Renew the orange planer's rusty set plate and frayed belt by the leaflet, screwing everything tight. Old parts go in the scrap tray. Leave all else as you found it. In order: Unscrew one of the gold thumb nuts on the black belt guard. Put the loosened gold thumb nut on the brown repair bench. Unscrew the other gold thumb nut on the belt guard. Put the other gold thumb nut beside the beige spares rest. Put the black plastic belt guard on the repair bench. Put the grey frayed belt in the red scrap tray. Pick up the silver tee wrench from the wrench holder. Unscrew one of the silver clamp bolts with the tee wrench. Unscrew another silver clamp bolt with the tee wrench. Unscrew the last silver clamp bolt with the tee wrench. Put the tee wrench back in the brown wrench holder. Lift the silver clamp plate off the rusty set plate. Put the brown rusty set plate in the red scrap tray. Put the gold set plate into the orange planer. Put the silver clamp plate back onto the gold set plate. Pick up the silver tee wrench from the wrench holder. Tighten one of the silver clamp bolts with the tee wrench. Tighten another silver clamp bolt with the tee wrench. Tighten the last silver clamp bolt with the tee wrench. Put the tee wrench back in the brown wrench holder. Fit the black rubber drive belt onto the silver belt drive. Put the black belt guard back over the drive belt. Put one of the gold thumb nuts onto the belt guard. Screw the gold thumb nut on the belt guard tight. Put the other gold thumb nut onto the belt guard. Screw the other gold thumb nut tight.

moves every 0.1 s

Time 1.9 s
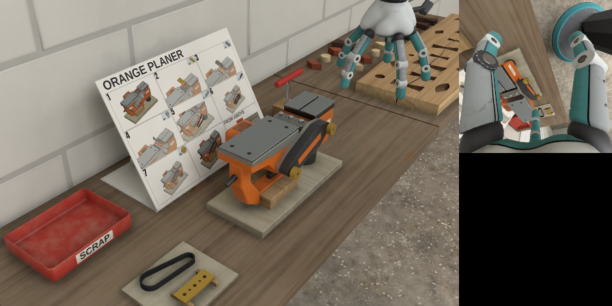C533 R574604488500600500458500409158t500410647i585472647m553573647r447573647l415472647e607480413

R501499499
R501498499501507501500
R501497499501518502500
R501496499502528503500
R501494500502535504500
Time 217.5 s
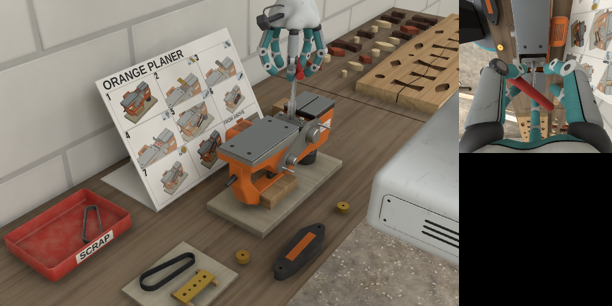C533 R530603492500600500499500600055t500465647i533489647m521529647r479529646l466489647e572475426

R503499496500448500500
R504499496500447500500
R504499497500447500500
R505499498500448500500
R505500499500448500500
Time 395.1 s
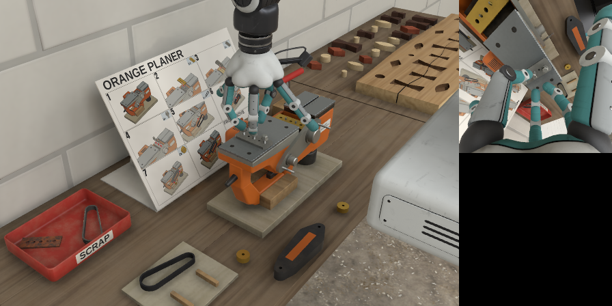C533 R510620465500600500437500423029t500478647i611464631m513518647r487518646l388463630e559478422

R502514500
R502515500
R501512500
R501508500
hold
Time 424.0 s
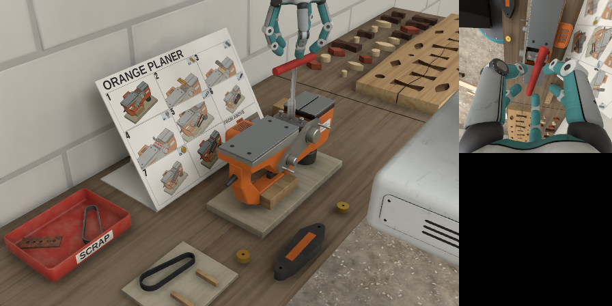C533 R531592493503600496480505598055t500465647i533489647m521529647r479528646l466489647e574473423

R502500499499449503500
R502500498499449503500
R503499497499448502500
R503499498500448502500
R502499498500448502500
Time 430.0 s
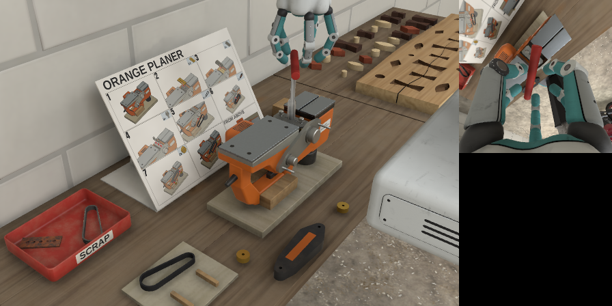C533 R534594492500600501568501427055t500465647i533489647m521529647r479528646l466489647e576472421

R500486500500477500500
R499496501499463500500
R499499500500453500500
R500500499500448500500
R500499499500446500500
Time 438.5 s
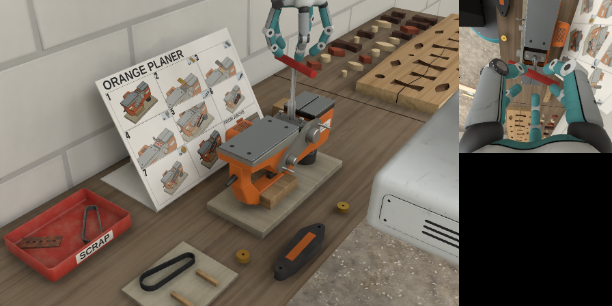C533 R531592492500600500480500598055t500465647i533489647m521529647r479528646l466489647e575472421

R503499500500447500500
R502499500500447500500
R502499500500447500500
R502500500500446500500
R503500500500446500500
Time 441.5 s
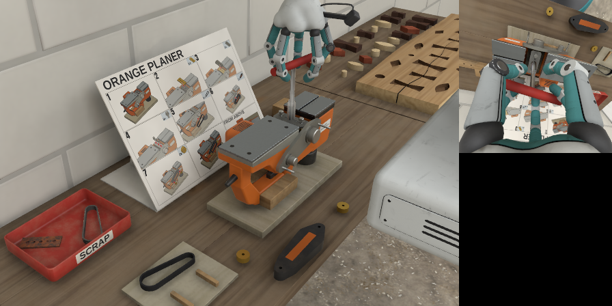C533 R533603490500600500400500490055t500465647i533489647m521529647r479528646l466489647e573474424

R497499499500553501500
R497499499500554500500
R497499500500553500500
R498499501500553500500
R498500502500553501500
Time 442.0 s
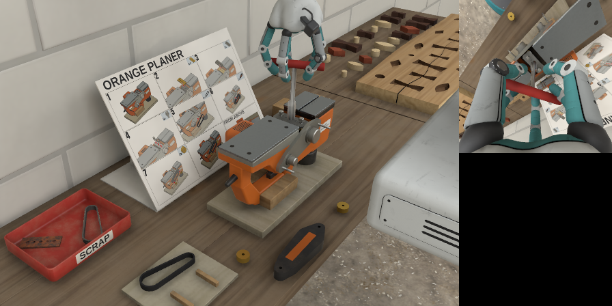C533 R530603491500600500437500578055t500465647i533489647m521529647r479528646l466489647e572474425

R498500502500553501500
R499499502500553500500
R500499503500554500500
R500499504500554501500
R501499504500553501500
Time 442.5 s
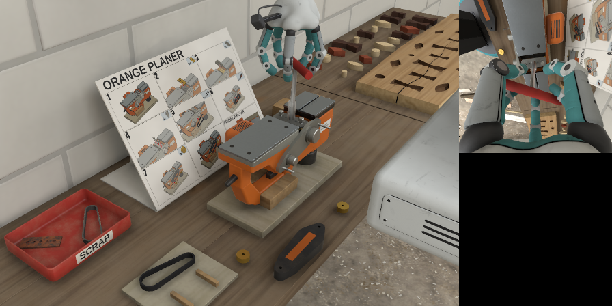C533 R529603492500600500530500595055t500465647i533489647m521529647r479528646l466489647e571475426

R502499503500553500500
R503499503500553500500
R503499503500553500500
R504499503500553500500
R504500502500553500500
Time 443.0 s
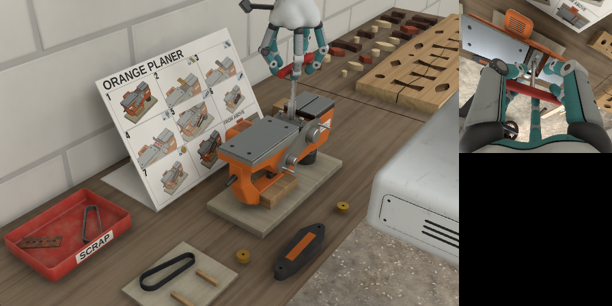C533 R531603494500600500596500528055t500465647i533489647m521529647r479528646l466489647e571475427

R505500501500553501500
R505499500500554501500
R505499500500553500500
R505499499500551500500
R504499498500546500500
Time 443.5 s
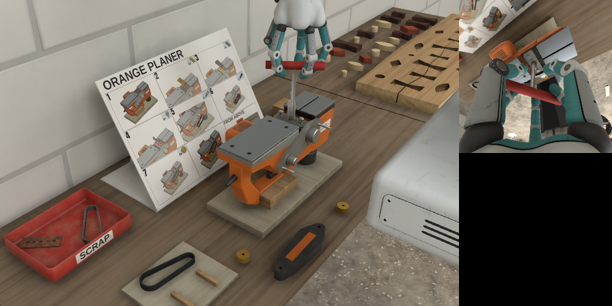C533 R533603494500600500578500437055t500465647i533489647m521529647r479528646l466489647e572475427

R503499498500529500500
R502499499500511500500
hold
hold
R501481500
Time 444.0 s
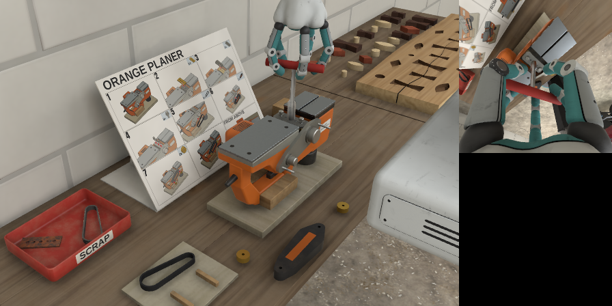C533 R533603494500600500565500424055t500465647i533489647m521529647r479528646l466489647e573475427

R501465500500498500500
R501470499501489500500
R501487498501478499500
R500497499500464499500
R499499500500453499500
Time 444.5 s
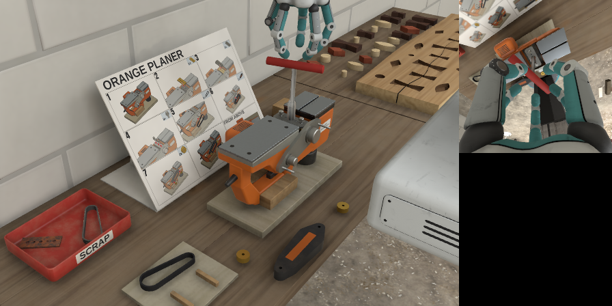C533 R533593494500600501586500448055t500465647i533489647m521529647r479528646l466489647e576472421

R500500499501448499500
R500499498501446499500
R501499498501445499500
R501499498501445499500
R500500498500445498500
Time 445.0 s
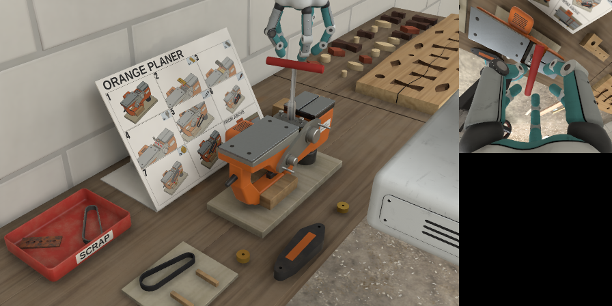C533 R532593493501600503585498553055t500465647i533489647m521529647r479528646l466489647e576472420

R500499498500446498500
R500499498500447498500
R501499498501447498500
R501500498501446497500
R501499499500445497500
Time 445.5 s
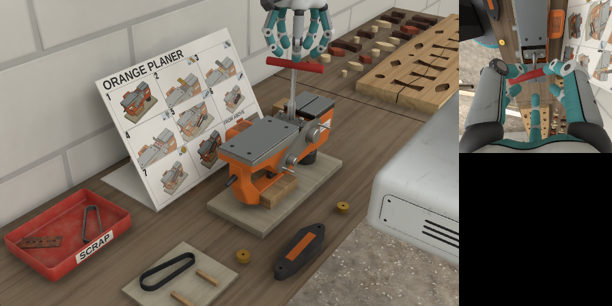C533 R532593493502600505502495600055t500465647i533489647m521529647r479528646l466489647e576471419

R500499499500445497500
R500499499500446497500
R500499498500446496500
R500499498500446496500
R501499498500445496500
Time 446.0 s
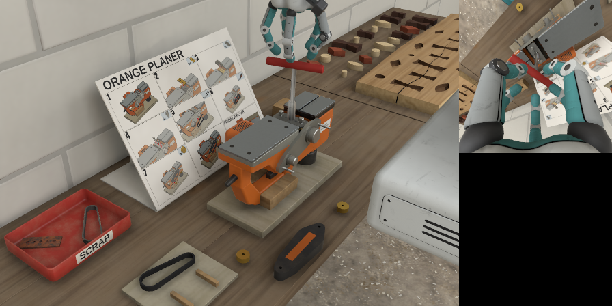C533 R531593492502600507416498555055t500465647i533489647m521529647r479528646l466489647e576471418

R501500498500445496500
R501500498500446495500
R501499498500446495500
R500499498499445495500
R500499498499445495500
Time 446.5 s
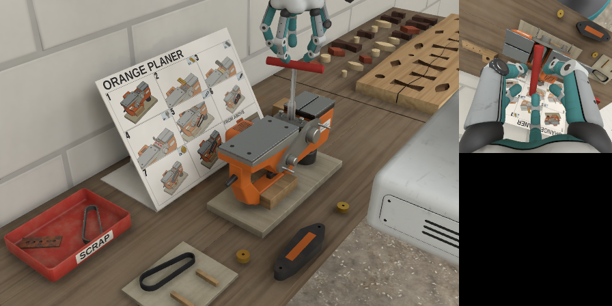C533 R531593491503600509410507458055t500465647i533489647m521529647r479528646l466489647e576471417

R500500499499445495500
R501499499499444494500
R501499498500444494500
R500499498500444494500
R500499498499445494500
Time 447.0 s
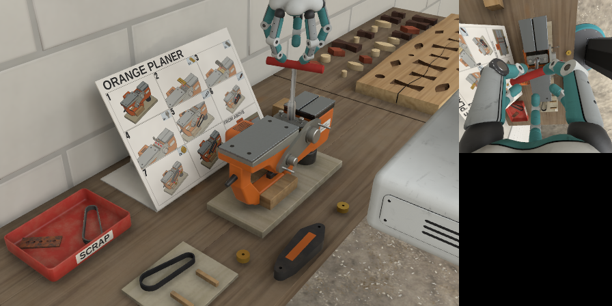C533 R531593491504599511491512401055t500465647i533489647m521529647r479528646l466489647e576471417

R501502499499450494500
R502511500499470496500
R502521502500489499500
R503530503
R503533503
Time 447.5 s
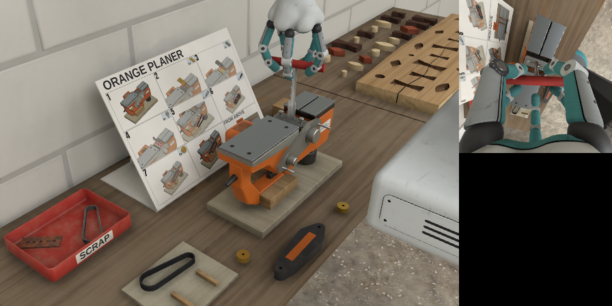C533 R531603492504599512529510405055t500465647i533489647m521529647r479528646l466489647e573473421

R503530502
R502523500
R502512499
hold
hold
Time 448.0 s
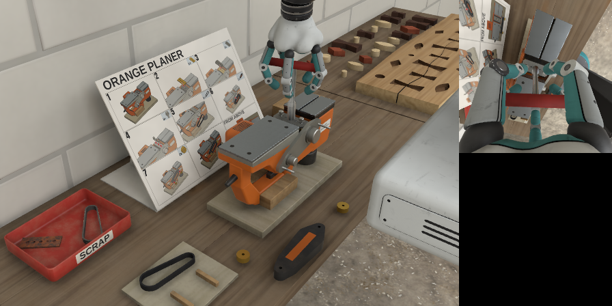C533 R532611492504599512528510405055t500465647i533489647m521529647r479528646l466489647e569476426

hold
Rt500504500i497501500m498497500r502497500l503501500
Rt500505500i495502500m497495500r503496500l505501500
Rt500505500
Rt500505500i495502500m497495500r503496500l505501500
Rt500505500i495501500m497495500r503496500l505502500
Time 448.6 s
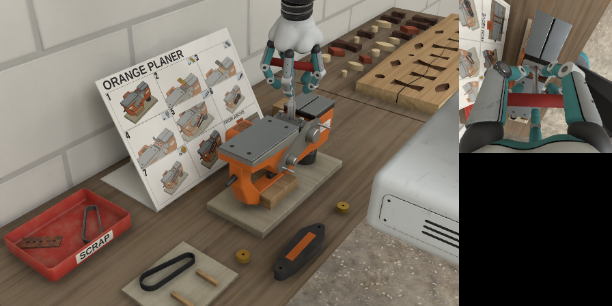C533 R532611492504599512528510405044t500470647i528491647m518524647r482524646l471490647e569476426

Rt500505500i495501500m497496500r503496500l505502500
Rt500505500i495501500m496495500r503496500l505502500
Rt500505500i495502500m496495500r503496500l505502500
Rt500505500i495502500m496495500r503496500l505502500
Rt500505500i495502500m496495500r503496500l505502500
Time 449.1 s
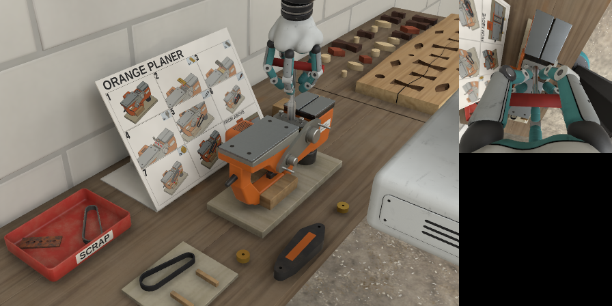C533 R532611492504599512528510405028t500478647i521493647m513517647r487519647l478493647e569476426

Rt500505500i495502500m496495500r503496500l505502500
Rt500505500i495502500m496495500r503496500l505502500
Rt500505500i494502500m496495500r503496500l505501500
Rt500506500i494502500m496494499r503495500l506501500
Rt500506500i494502500m496494499r503495500l506502500
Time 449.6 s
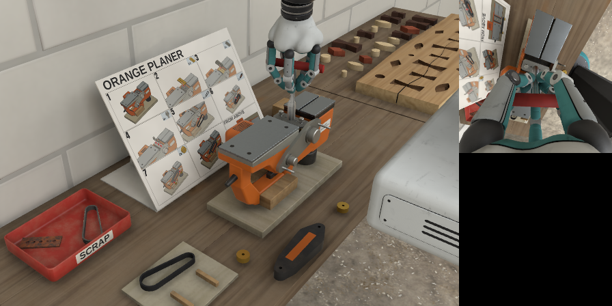C533 R532611492504599512528510405014t500485647i515495647m508511648r490514647l484495647e569476426

Rt500506499i494502499m496494500r503495499l506502499
Rt500500499i493502499m499499499r504495499l506502499
Ri492503501r504495499l506502499
Rt500503499i497501498m497495497r501499499l502501499
Rt500511495i485505489m490485491r507491493l512504492
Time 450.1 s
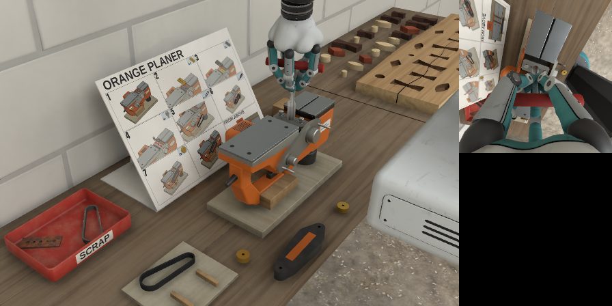C533 R532611492504599512528510405008t500487647i511496651m506509648r493509648l489496648e569476426

Rt500517490i476508479m485478484r512484485l521507484
Rt500517490i476508481m485478483r513483485l523507484
Ri477508483l522507485
Rr512484487l521507485
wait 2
R501499500500519500500
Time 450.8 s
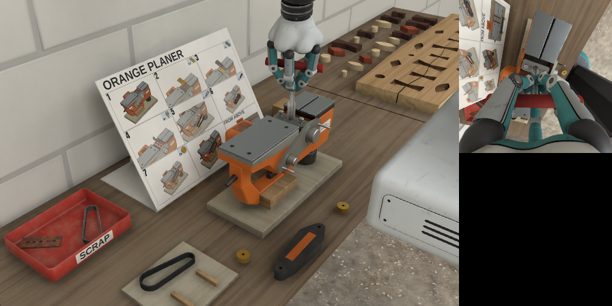C533 R532611492504599512528510405004t500489647i509497647m505508648r494508646l490497647e569476426

R500499500500538500500
R500499501500548500500t500517489i476508482m486477482r512483486l522508484
R500499501500551500500t500520486i472510477m483474477r515480482l526509479
R501499501500554501500t500522485i470510475m482472475r516478480l528510477
R501499500500556501500m482472474
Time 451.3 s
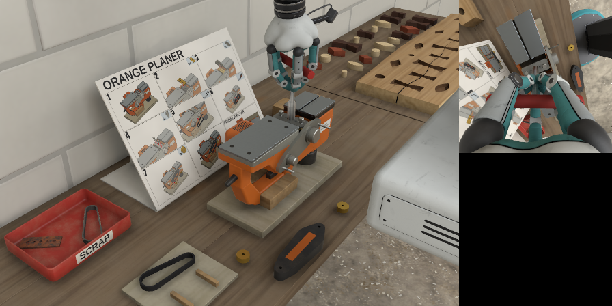C533 R531611492511599506456510411004t500490647i509497647m505508648r494508646l490497646e567478430

R501499501500558500500
R501498501500558500500
R502499501500557500500
R502499501500557500500
R502499500500558500500
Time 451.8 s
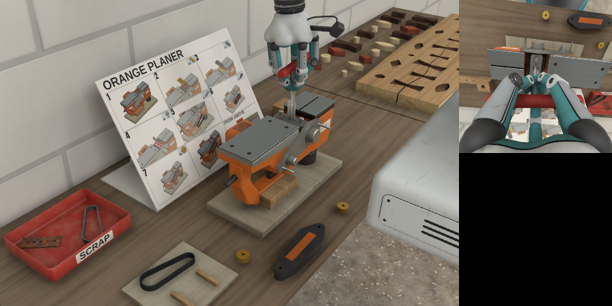C533 R532611493509599493401510505003t500490647i509497647m505508648r494508646l490497646e566480434

R502499500500558500500
R502498500500557500500
R502498500500557500500
R502499500500554500500
R502499499500549501500
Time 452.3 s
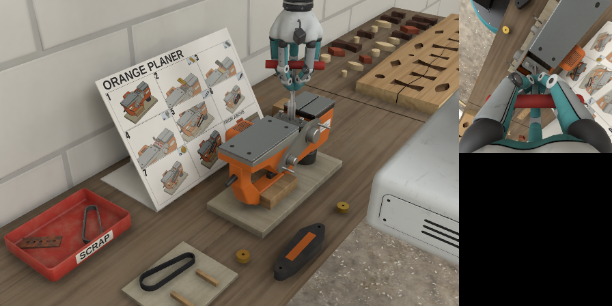C533 R532611493498599488455510589003t500490647i509497647m505508648r494508646l490497646e569480435

R502498499500539501500
R502498499500529500500t500521486i472511477m483472476r514479482l526509480
R502499499500524500500t500516490i478509483m486478482r509484488l520507486
R501498499500524500500
R501498499500524500500t500518488i475510480m484475479r511482486l523507483
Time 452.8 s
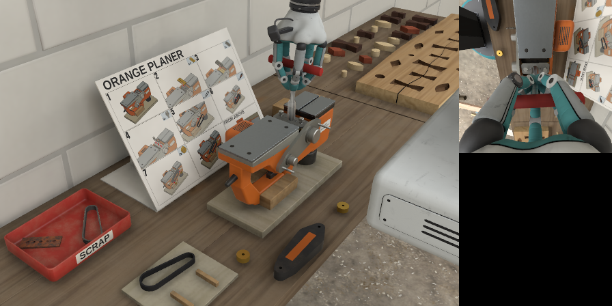C533 R532611493492599491511509599004t500489647i509497647m505508648r494508646l490498647e571478433

R501499499500523500500t500521486i473511477m482473476r513480483l526508480
R502499499500523500500t500522485i470512475m481472474r515478481l528508478
R502498499500524500500
R501498499500524500500m481472473r514478481
R501498499500524500500i471512475
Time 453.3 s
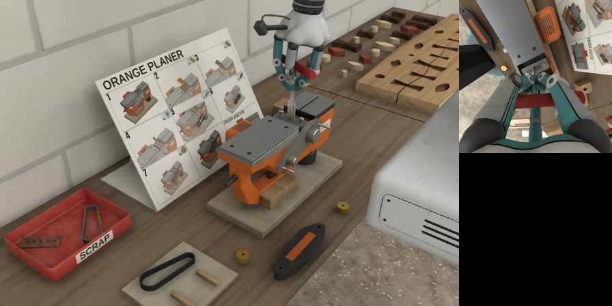C533 R532611493489599495548510587003t500490647i509497647m506507648r494508646l490498646e572477431

R501498499500523500500
R501498499500523500500
R501498499500524500500m480472474r514479482l528506479
R502498498500524500500
R502498498500524499500
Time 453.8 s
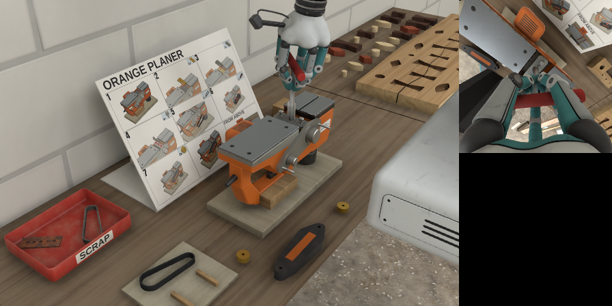C533 R532611492487599500582511556003t500489647i509496647m506507648r495507646l490498646e573476429

R501498499500525499500
R501498499500525499500
R501498498500524499500t500523484i471514475m479474473r513479483l528505479
R501499498500517499500
hold
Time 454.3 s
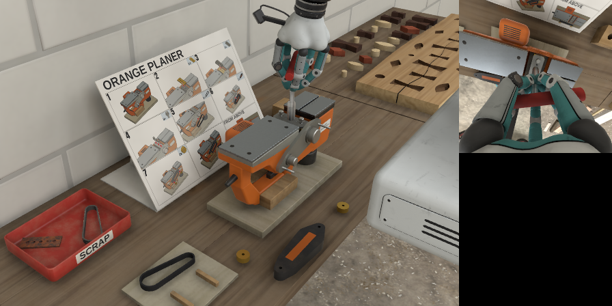C533 R532612492487599505597511521003t500489647i509496647m506506648r495507646l490498646e573475428

hold
R501497499500492498500m479474473r512479483l528504479
R501494499500484498500
R501485499500488499500
R501476500500493499500
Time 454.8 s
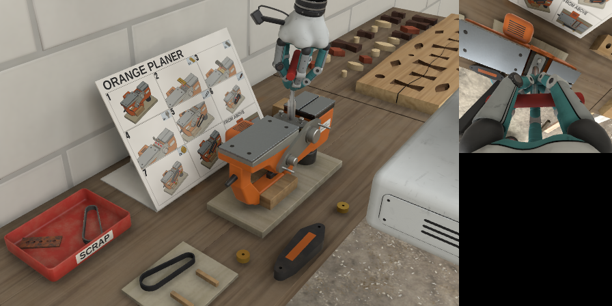C533 R532610492488599504593510535003t500489647i509497647m505507648r494507646l490496646e574475427

R502476499502483498500
R502483498503468497500t500518488i477510482m485478481r509486489l521505486
R502491498504456496500t500520487i476510481m484476479r511484488l522506485
R502496498505450495500t500522485i473510478m483474476r513482485l526508481
R503498498505448495500t500524483i471511475m482471473r515480482l528508478
